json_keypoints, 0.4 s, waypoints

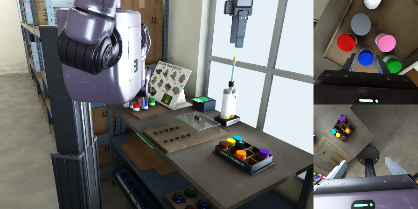R 443 28 541, 0 0 -100, 0 -100 0, 110. L 6 730 59, 0 0 -100, 20 98 0, 56. Base. Camera 325 -746 608, -15 93 -35, 99 16 1
{"right": {"points": [443.1, 28.4, 660.7, 442.8, 93.1, 540.5, 442.9, -36.9, 540.8]}, "left": {"points": [5.5, 730.7, 179.3, 13.0, 767.3, 59.1, -1.8, 693.0, 59.4]}, "base": [0.0, 0.0, 0.000]}

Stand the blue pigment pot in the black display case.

{"right": {"points": [443.1, 27.9, 660.7, 442.8, 92.6, 540.6, 442.9, -37.4, 540.8]}, "left": {"points": [6.0, 731.0, 178.9, 11.2, 756.5, 58.8, 0.8, 704.7, 59.0]}, "base": [0.1, -0.1, 0.000]}
